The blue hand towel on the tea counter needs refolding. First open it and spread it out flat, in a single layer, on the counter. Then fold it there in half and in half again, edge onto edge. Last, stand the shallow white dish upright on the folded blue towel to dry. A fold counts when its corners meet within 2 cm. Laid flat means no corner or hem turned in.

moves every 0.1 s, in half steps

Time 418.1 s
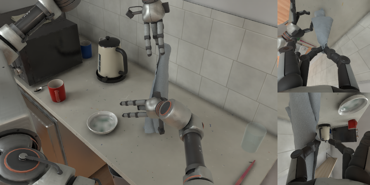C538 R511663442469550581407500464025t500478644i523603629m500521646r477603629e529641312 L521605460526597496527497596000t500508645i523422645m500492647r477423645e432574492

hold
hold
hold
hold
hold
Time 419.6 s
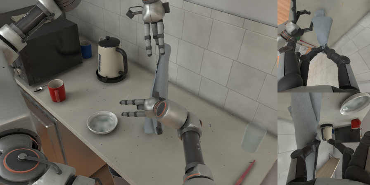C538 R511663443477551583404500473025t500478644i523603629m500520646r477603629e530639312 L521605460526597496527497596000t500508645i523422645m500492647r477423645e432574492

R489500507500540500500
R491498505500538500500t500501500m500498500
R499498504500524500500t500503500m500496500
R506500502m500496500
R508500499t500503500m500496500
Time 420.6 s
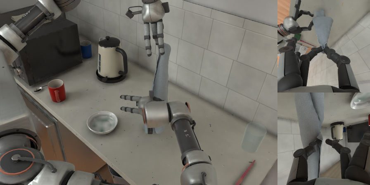C538 R512663444496550586400500495011t500484645i523603629m500512646r477603629e532628312 L521605460526597496527497596000t500508645i523422645m500492647r477423645e432574492

R508500499t500505500m500496500
R506500500t500505500m500495500
R503500500t500505500m500495500
Rt500505500m500495500
Rt500505500m500495500
Rt500506500m500494500
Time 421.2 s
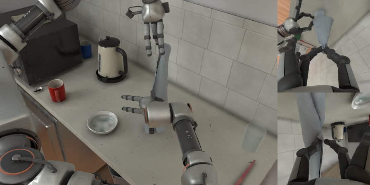C538 R513663444496550586400500495000t500489645i523603629m500508647r477603629e532628312 L521605460526597496527497596000t500508645i523422645m500492647r477423645e432574492

R501496496500498500500t500507499m500493499
R505492491499494502500t500509496i500499500m500487494
R509488484497492500500t500522488i500497503m500467480r500497503
R511482478497488500500t500533478i500494505m500454463r500494505
R512480473497486500500t500536476i500494505m500451458r500492506
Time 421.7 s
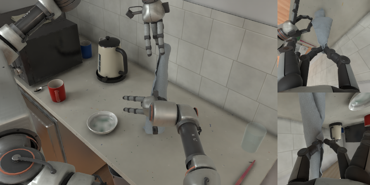C538 R515660440490552585401500488000t500491646i523601631m500507648r477600631e531628309 L521605460526597496527497596000t500508645i523422645m500492647r477423645e432574492

R512482473498488499500i500493506r500493505
R507486482498490499500t500535476i500493505r500494505
R506492490r500493504
R502496494499498502500i500497502r500493504
Ri500496502r500496503
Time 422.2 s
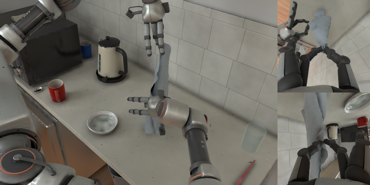C538 R517657436484553583402500481000t500491646i523590639m500507648r477592638e530629304 L521605460526597496527497596000t500508645i523422645m500492647r477423645e432574492

Ri500495503
Rr500503498
Ri500495503
hold
Rr500499500
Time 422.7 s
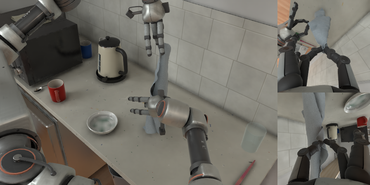C538 R517657436484553583402500481000t500491646i523584643m500507648r477588640e530629304 L521605460526597496527497596000t500508645i523422645m500492647r477423645e432574492

Rr500498501
Rr500497501
Rr500496502
Rr500496502
Rr500495502
hold
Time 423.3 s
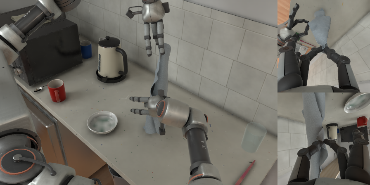C538 R517657436484553583402500481000t500491646i523583643m500507648r477581643e530629304 L521605460526597496527497596000t500508645i523422645m500492647r477423645e432574492

Rr500496502
Rr500497501
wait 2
R506498500500500497500 L502500501
R514492496498500496500 L502500504501496498500
R528484492497500495500 L502500507503492497500
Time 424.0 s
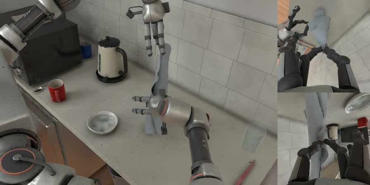C538 R519655435485554583402502481000t500491646i523583643m500507648r477577645e530628304 L521605461527596497525496597000t500508645i523422645m500492647r477423645e432574492

R542476488495500491500 L505496509504488493500
R553468484493502486500 L508494515505484491500
R562462482493502484500 L509496518505482491500
R567458486491502482500 L510498522505480491500
R569456493491502482500 L513498524505478491500
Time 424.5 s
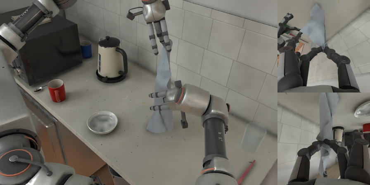C538 R534647431493560579403513482000t500491646i523583643m500507648r477577645e531622303 L524604465533594505510491599000t500508645i523422645m500492647r477423645e430572492

R568454503493502481500e506464518 L517498527506478490500
R568454510493502481500e507462526 L515500528506480490500
R567452514491502482500e507464535 L517502530505480488500
R565452518491504482500e506464539 L519502534505478488500
R563452524491504482500e505462546 L520504535506478490500
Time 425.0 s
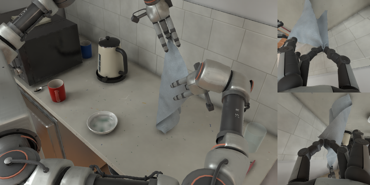C538 R553634434505567574406528481000t500493645i523583643m500507648r477578645e532613311 L529604473541590517488486598000t500508645i523422645m500492647r477423645e429570492

R562452526491502479500 L521506534506478490500
R560454532491502479500 L524506533506478490500
R557456538491504479500 L524508536507478488500
R555456544491504479500 L527510539506478487500
R555458546491502479500 L529512540505478488500e512500486
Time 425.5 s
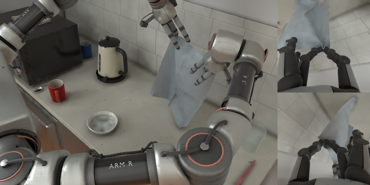C538 R571620444520571568413545479000t500493645i523583643m500507648r477578645e533602328 L536606485544583533464483592000t500508645i523422645m500492647r477423645e432571490

R554462551491502479500 L531514544506478490500
R554468553493504481500 L535514545506480490500
R550476552494504482500 L535516542505482491500
R543480549494502485500 L531516541505484491500
R532488540496502489500 L524512531504488493500
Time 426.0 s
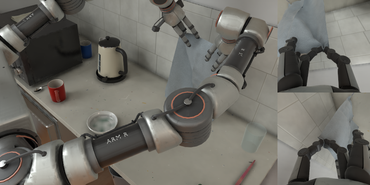C538 R585612458531571563420555477000t500493645i523583643m500507648r477578645e528596350 L545610497544578544447483583000t500508645i523422645m500492647r477423645e438574485

R521492528499502492500 L516508521504492495500
R511496515500502494500 L508502509
R505498504
hold
hold
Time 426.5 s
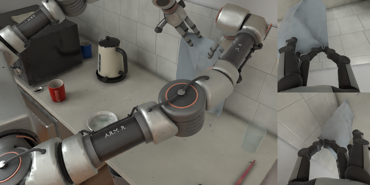C538 R587611460534571562422558477000t500493645i523583643m500507648r477578645e526595357 L547611499544577546444483581000t500508645i523422645m500492647r477423645e439576484

hold
hold
hold
L500500500
hold
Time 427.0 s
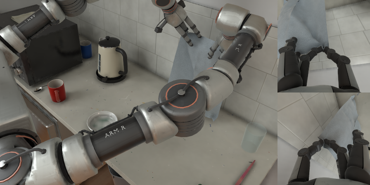C538 R587611460534571562422558477000t500493645i523583643m500507648r477578645e526595357 L547611499544577546444483581000t500508645i523422645m500492647r477423645e439576484

hold
hold
hold
hold
hold
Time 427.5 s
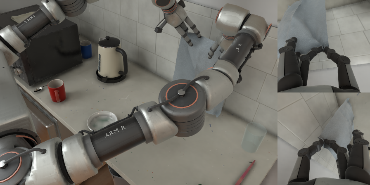C538 R587611461534571562422558477000t500493645i523583643m500507648r477578645e526595357 L547611499544577546444483581000t500508645i523422645m500492647r477423645e439576484

hold
hold
hold
hold
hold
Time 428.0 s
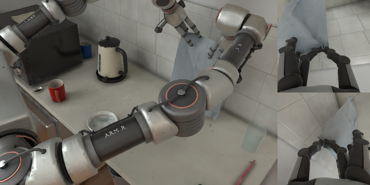C538 R587611460534571562422558477000t500493645i523583643m500507648r477578645e526595357 L547611499544577546444483581000t500508645i523422645m500492647r477423645e439576484

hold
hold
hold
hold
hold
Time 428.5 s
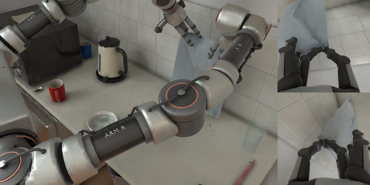C538 R587611460534571562422558477000t500493645i523583643m500507648r477578645e526595357 L547611499544577546444483581000t500508645i523422645m500492647r477423645e439576484

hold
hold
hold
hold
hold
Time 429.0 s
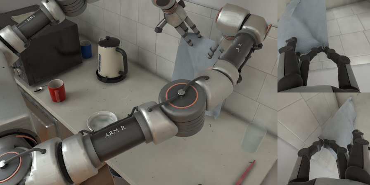C538 R587611460534571562422558477000t500493645i523583643m500507648r477578645e526595357 L547611499544577546444483581000t500508645i523422645m500492647r477423645e439576484

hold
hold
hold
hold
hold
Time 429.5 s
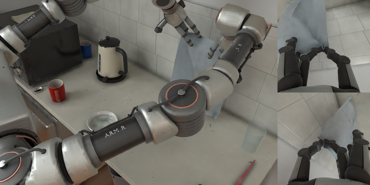C538 R587611460534571562422558477000t500493645i523583643m500507648r477578645e526595357 L547611499544577546444483581000t500508645i523422645m500492647r477423645e439576484

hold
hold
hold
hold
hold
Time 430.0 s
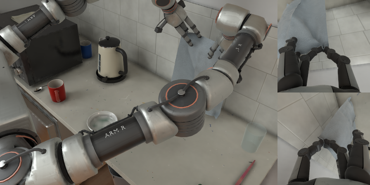C538 R587611460534571562422558477000t500493645i523583643m500507648r477578645e526595357 L547611499544577546444483581000t500508645i523422645m500492647r477423645e439576484

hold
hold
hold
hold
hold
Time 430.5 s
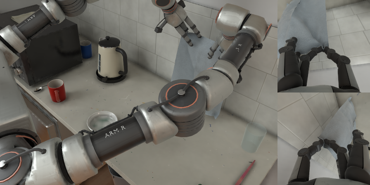C538 R587611460534571562422558477000t500493645i523583643m500507648r477578645e526595357 L547611499544577546444483581000t500508645i523422645m500492647r477423645e439576484

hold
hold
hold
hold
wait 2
R494504492497498500500 L494506492
